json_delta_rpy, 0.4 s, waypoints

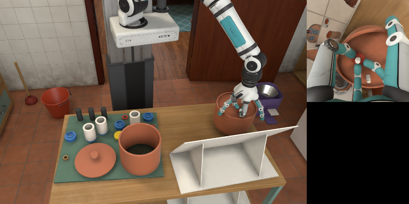R 599 362 137, 7 -2 -100, -90 44 -7, 26, tips 0 -21 132, 90 -29 145, 13 17 132, -12 16 132, -89 -29 145. Base. Camera 1265 -246 922, -71 21 -67, 28 96 1

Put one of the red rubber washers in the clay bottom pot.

{"arm": {"position": {"x": 0.0, "y": 0.0, "z": -4.0}, "rotation": {"roll": 0.0, "pitch": -0.3, "yaw": 0.0}, "grip": 0.07, "thumb": {"thumb_x": 0.0, "thumb_y": 3.0, "thumb_z": -2.3}, "index": {"index_x": -0.3, "index_y": 0.2, "index_z": 0.2}, "middle": {"middle_x": -2.6, "middle_y": -2.7, "middle_z": -2.0}, "ring": {"ring_x": 2.1, "ring_y": -2.9, "ring_z": -2.0}, "little": {"little_x": -0.8, "little_y": -0.2, "little_z": -0.2}}, "base": {"forward": 0.3, "left": -0.6, "turn_left": 0.0}}
